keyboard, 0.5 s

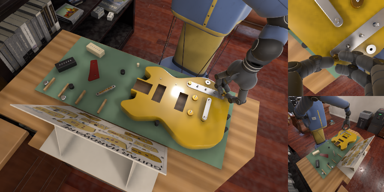R 381 644 424, -3 100 3, -40 -4 91, 4, tips 0 -15 159, 15 14 161, -15 9 159. Base. Camera 716, 6 85 52, 100 -8 0

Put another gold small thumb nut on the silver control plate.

> f7 x4
